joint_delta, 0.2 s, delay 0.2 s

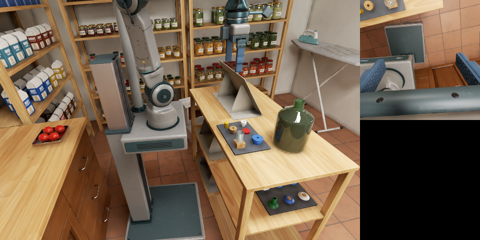R joints -23 -14 -47 103 -10 86 -22, 333 -191 1282, 0 0 -100, 0 -100 0, 110. Torso joints 566. Base. Camera 133 -853 1488, 1 85 -53, 100 -5 -6

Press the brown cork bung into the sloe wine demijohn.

R500500499500500500498500 B503500521
